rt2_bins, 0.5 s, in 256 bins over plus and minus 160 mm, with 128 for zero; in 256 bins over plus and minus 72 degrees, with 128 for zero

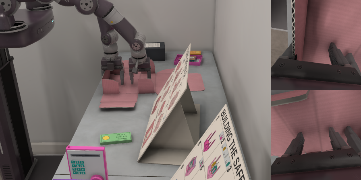R 557 -14 26, 0 31 -95, -100 -1 0, 70. L 424 3 15, 0 0 -100, 100 -1 0, 75. Base. Camera 646 -1506 666, -7 91 -42, 100 5 -5

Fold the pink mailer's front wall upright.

0 138 94 191 119 127 126 8 128 128 128 128 128 128 51 128 128 128
